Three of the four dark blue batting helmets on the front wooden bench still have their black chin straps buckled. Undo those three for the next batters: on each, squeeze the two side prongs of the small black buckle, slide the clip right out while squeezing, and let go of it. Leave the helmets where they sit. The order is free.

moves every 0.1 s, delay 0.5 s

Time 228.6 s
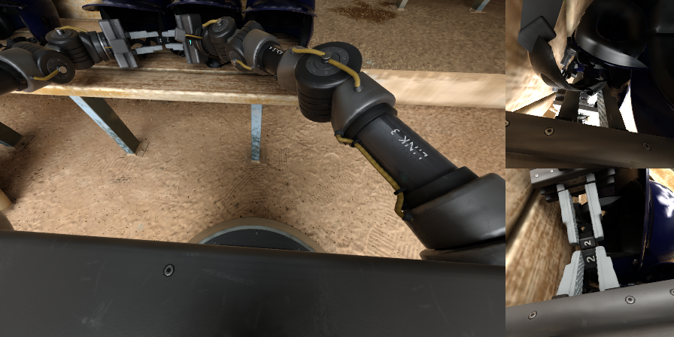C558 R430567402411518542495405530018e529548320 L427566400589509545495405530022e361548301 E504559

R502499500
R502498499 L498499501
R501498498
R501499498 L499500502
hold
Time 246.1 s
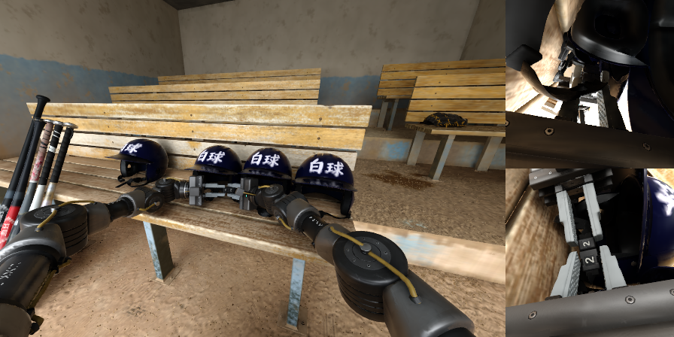C520 R476577411427518566505405531028e546561303 L473576408600505507503405530022e390563333 E518520

L500499500500500500510
L500499500500500500506
hold
hold
hold
hold
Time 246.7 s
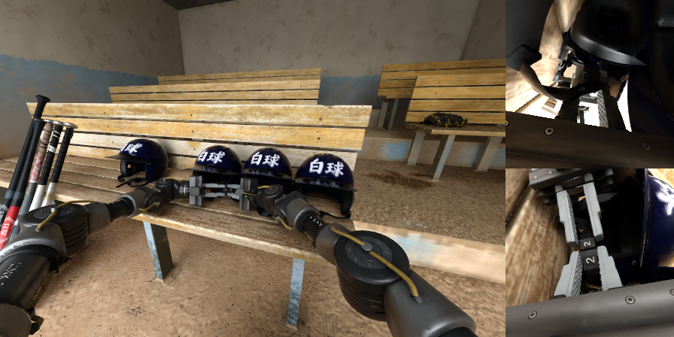C520 R476577411427518566505405531022e546561303 L473576408600505507503405530022e390563333 E518520

R500499501500503499500 L501501502500499500500
R500500503500509497500 L501501505500496502500
R501501504500513496500 L502502507500494503500
R502501504499515495500 L501501508500494503500
R501501503499512496500 L501503506499496502500
hold
R501500500500502499500 L501500501500499501500
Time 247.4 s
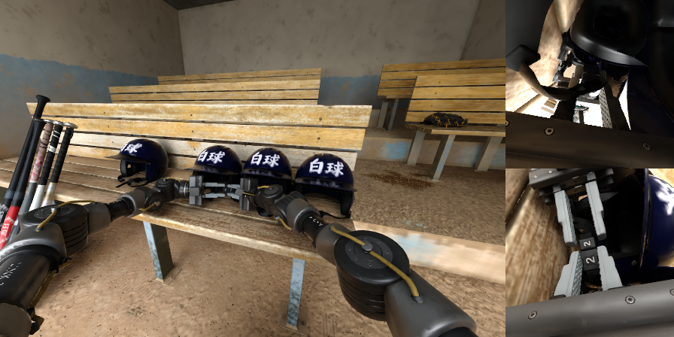C520 R476577412429518568505405531022e547559303 L473576409600505508503405530028e390562333 E518520

hold
hold
hold
L500500499
L500500498
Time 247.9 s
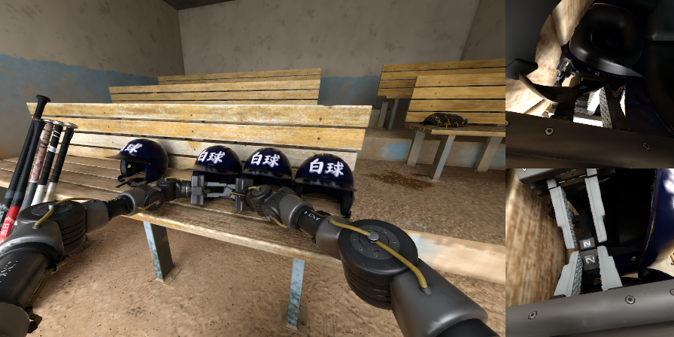C520 R477578413444523580505405531022e547555303 L474577412599509515504405531028e389561333 E518520

hold
hold
hold
L500500500500500500472
hold
hold
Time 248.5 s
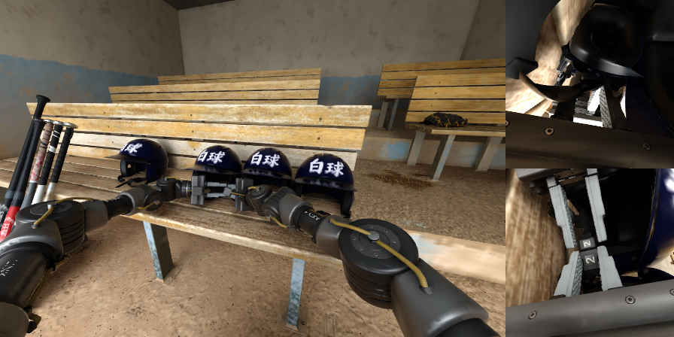C520 R477578413444523580505405531022e547555303 L473577411598510515504405531028e389560333 E518520

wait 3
R500499500500500500510
R500499500500500500504
hold
hold
R500499498501496501500
R501498496501489504500
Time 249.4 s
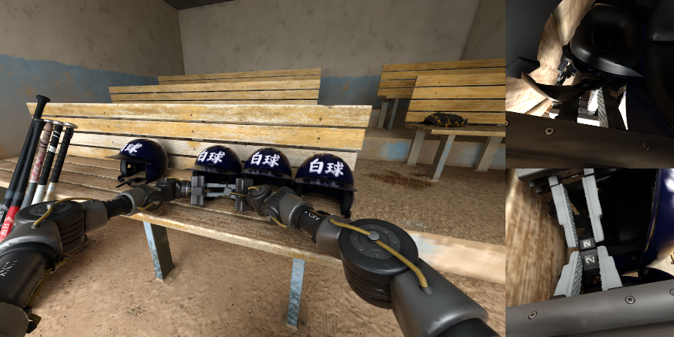C520 R477578413444523580505405531022e547555303 L473577411598509515504405531022e389560333 E518520

R502498495501487504500
hold
hold
hold
hold
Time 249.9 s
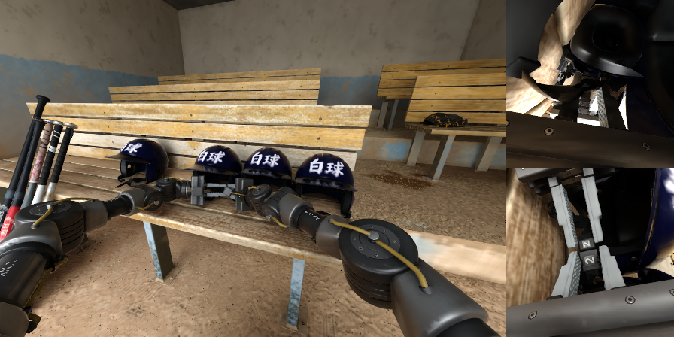C520 R476578413443523579505405531026e548555303 L473577411598510515504405531022e389560333 E518520

R499500500
hold
R499500500
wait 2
R500500500500500501474
hold
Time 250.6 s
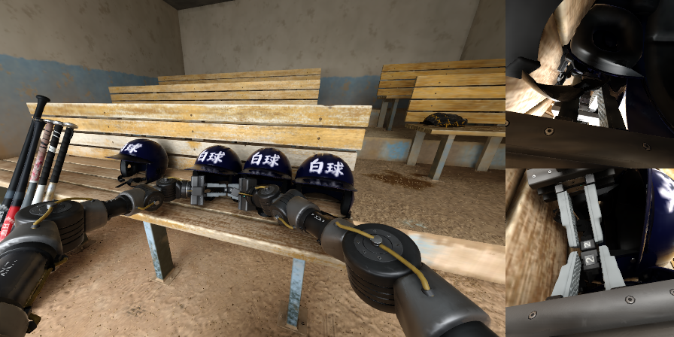C520 R477577412433520572504405531026e550558304 L473578411598510515504405531022e389560333 E518520

hold
hold
hold
hold
hold
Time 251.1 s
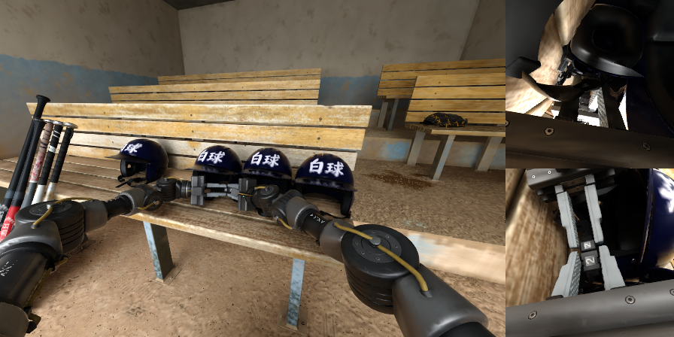C520 R477578412433519572505405531026e549558304 L473578411598510515505405531022e389560333 E518520

hold
hold
hold
R502500501 L498500500
R504500502 L496500501
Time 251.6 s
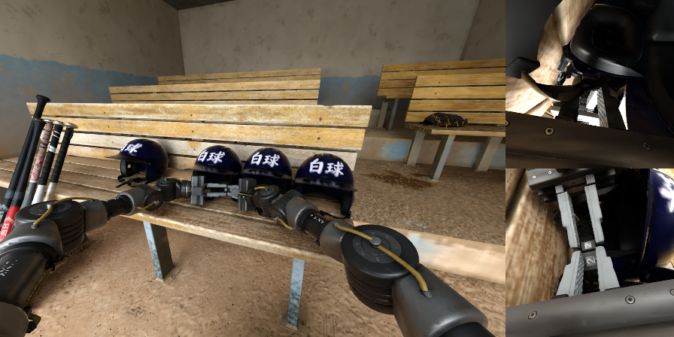C520 R477578412433520572505405531018e549558304 L473578411598510515505405531022e389560333 E518520

R506500503 L495500502
R508501503 L493500503
R509501504 L492500503
R510501504 L491500503
R510500504500502499500
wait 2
L491499502500498499500
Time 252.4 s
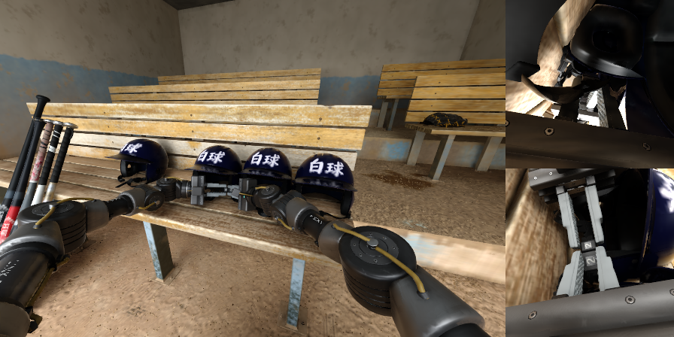C520 R477578412432519571505405531018e548559304 L473578412599509514505405531022e390561333 E518520

L491499502500498498500
L491499502499498500500
L491500503498498501500
L491499502499499502500
L491499502502499503500
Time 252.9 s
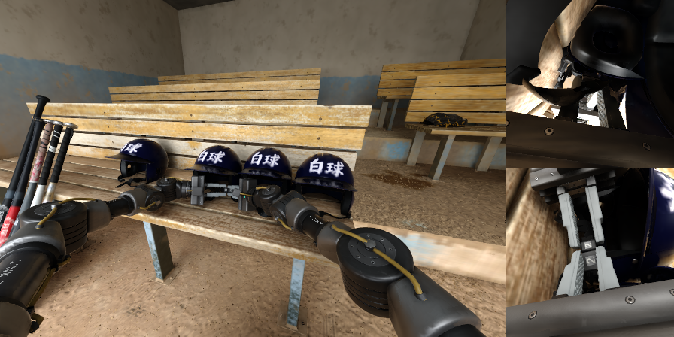C520 R477578412431519570505405531018e547559303 L473578412599509514505405531022e390561333 E518520

L491499502503499501500
L491500502503498499500
L491500502501498499500
L491499502499498500500
hold
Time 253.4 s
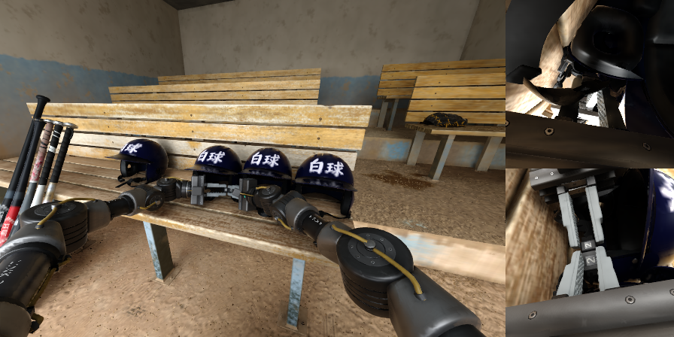C520 R477578412431519570505405531018e547559303 L473578412599510514505405532022e390560333 E518520

hold
R511500504 L490499502
hold
R512501505 L489499503
R513501505 L488499503
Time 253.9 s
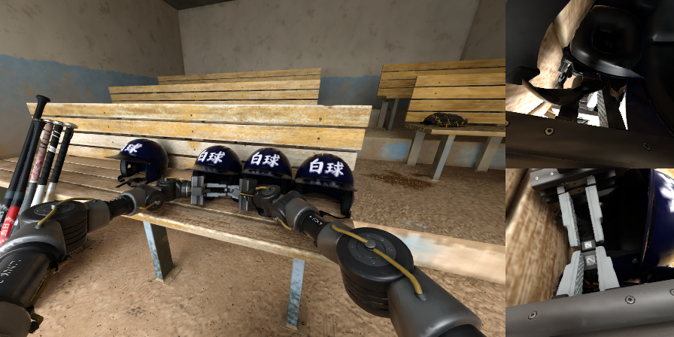C520 R477578412431519570505405531018e547559303 L473578412599510514505405530022e390561333 E518520

hold
L498499500
hold
hold
hold
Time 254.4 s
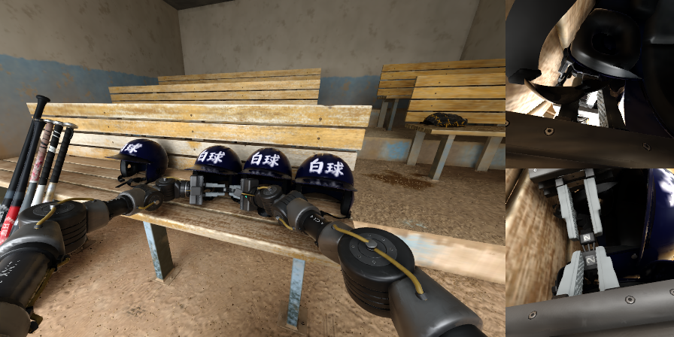C520 R479579413433520571505405531018e549559304 L471578413598510515505405531022e389561333 E518520

hold
R501498501
hold
hold
hold
R500501499499501499500 L498501499496498501500
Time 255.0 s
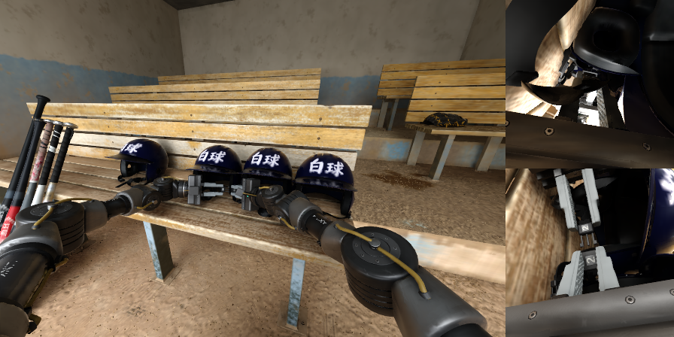C520 R480578413433520572505405531018e549559304 L470578413598510515505405531022e389561333 E518520

R500502499498503499500 L496502498492496502500
R500503499497504499500 L494503497489495503500
R501505500496505498500 L493504496487494504500
R501506499495505498500 L493505495486493504500
R500506499495506498500 L493505495486493504500
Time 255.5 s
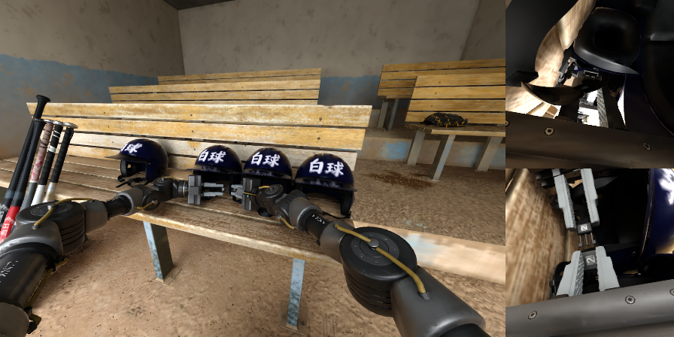C520 R480579413433520572505405531018e549559304 L470578413598510516505406533022e388561332 E518520

R500505499496505498500 L494505496487494504500
R499504499497503498500 L495503497490495503500
R500502500498502499500 L497501498
hold
hold
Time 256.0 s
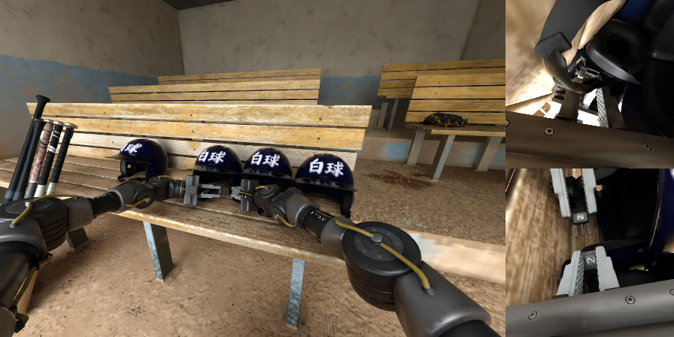C520 R480581413439527575505407537018e549556304 L467580411595520523506414551022e384557329 E518520

L500499500500500500500
hold
hold
hold
R499500500
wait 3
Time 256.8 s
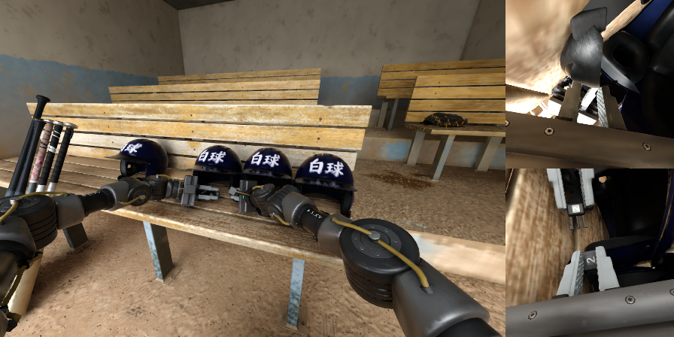C520 R480582413444531577505409540018e548555303 L465581410593526525505421561022e381554327 E518520

R500500500500500500516 L501500500500500500518
hold
hold
hold
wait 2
R500499499 L499500499
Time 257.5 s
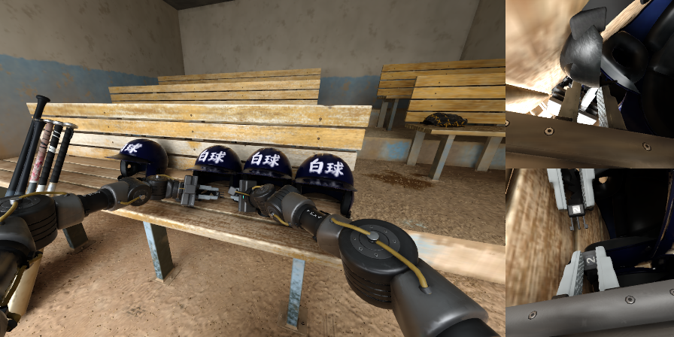C520 R480582413444531577505409540018e547555303 L465581410593526525505421561024e381554327 E518520

R500499496 L499499496
R500497492 L497497492
R500495487 L495494486
R501493485 L492493482
R501496489 L495495486
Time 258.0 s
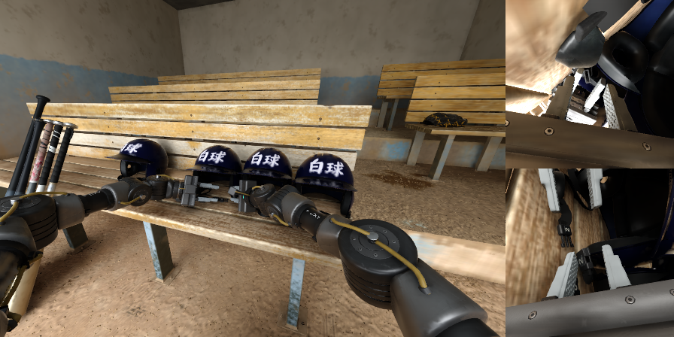C520 R480582413444531577505409540034e548555303 L465581410593526525505421561040e381554327 E518520

R500498496
hold
L500499500
hold
hold
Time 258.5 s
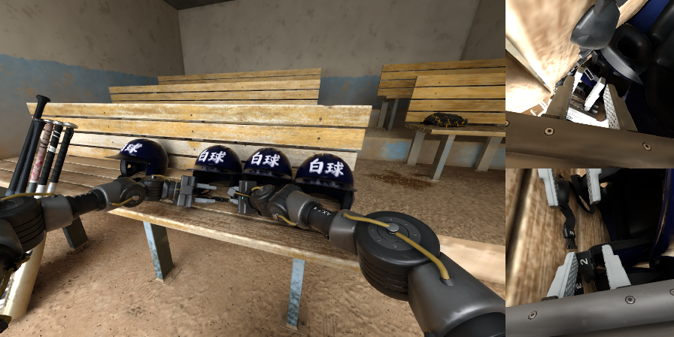C520 R480580408444531577505409540034e556550304 L463579404593526526505421561040e375553322 E518520

R499495487500500500508 L496495488500500500503
R499490475499500501500 L492489477499499500500
R502485471496503503500 L488484473496496502500
R506487475493507505500 L487484477492492504500
R508487478490510507500 L486484481488489505500
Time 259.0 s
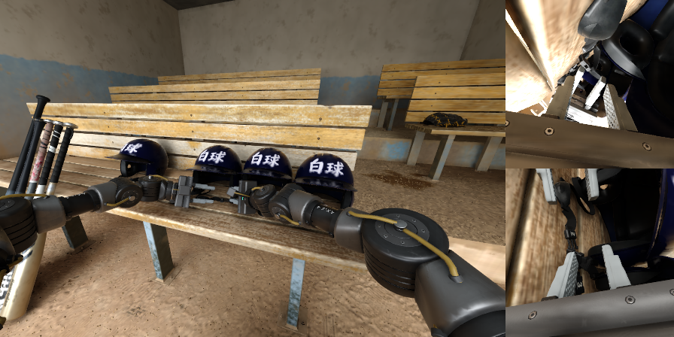C520 R480580407444531577505409540034e556550304 L462579404593526525505421561040e375553322 E518520

R510488481488511508500 L486484484487488506500
R511488483488511508500 L486484485486488506500
R512489484488512508500 L486484485486487506500
R512489484488512509500 L486484485487487506500
R511489483488512509500 L486485486487488506500
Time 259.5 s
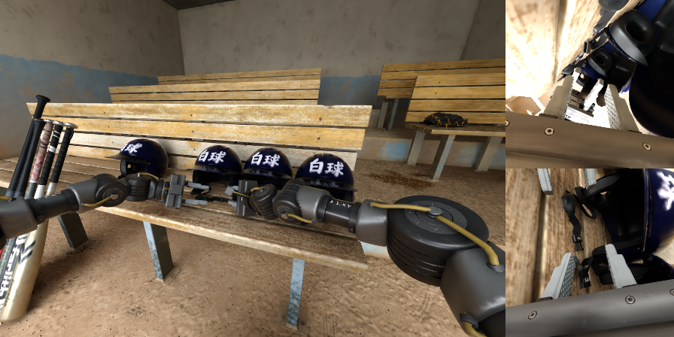C520 R480576397446532578511411544042e566543303 L458574394591530529503425566043e366550313 E518520

R511489483488512508500 L488487488489490505500
R511489483488512508500 L491489490491492504500
R511489483488512508500 L495494494495495502500
R511490483488512508500 L499498498498498501500
R509492486489510507500
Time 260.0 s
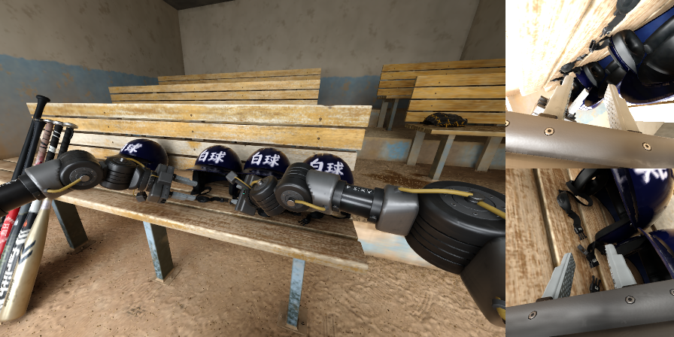C520 R486570388457541580534425557042e571536301 L450566386579547540493443582043e361545306 E518520

R507493489492507506500
R504496494495504503500
hold
hold
hold
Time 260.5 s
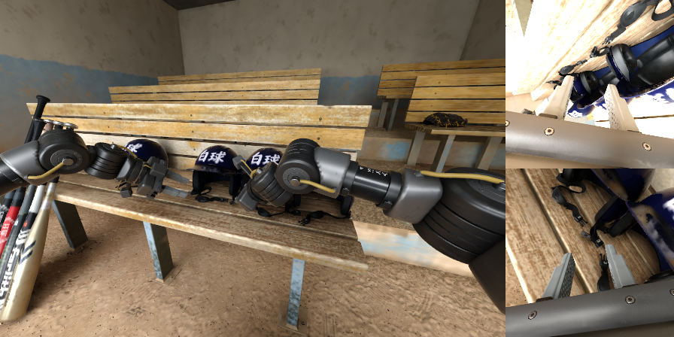C520 R492564378467553578559447561042e571529299 L446561382571557542485453587043e361541305 E518520

hold
hold
hold
R500500499
hold
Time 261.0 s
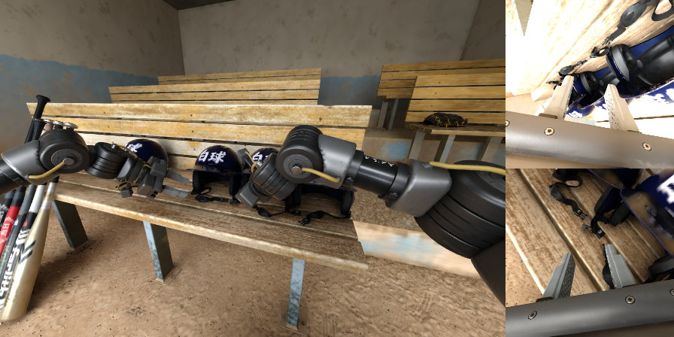C520 R493562376469557576564453561042e571528299 L446561382571557542485453587043e361541305 E518520

hold
hold
hold
hold
hold
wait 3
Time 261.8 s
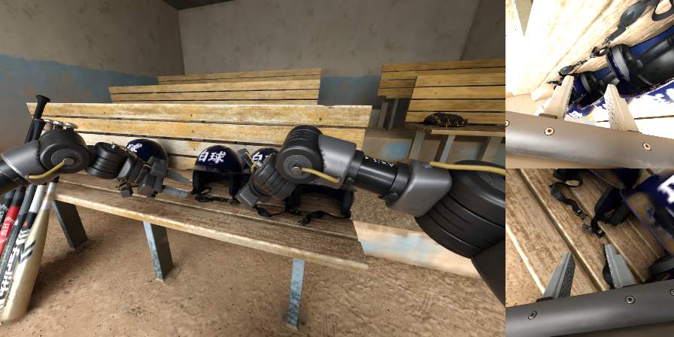C520 R493562376469557576564453561042e571528299 L446561382571557542485453587043e361541305 E518520

hold
hold
hold
hold
hold
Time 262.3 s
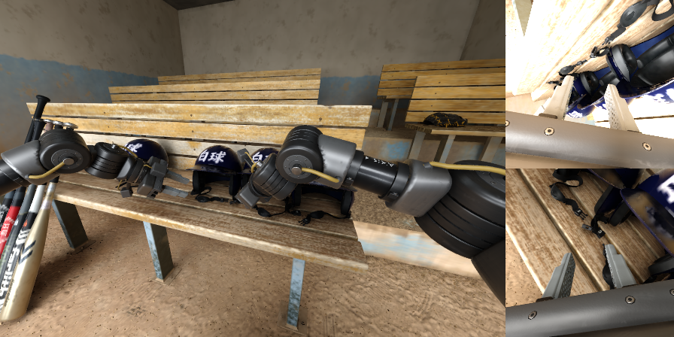C520 R493562376469557576564453561042e571528299 L446561382571557542485453587043e361541305 E518520

done
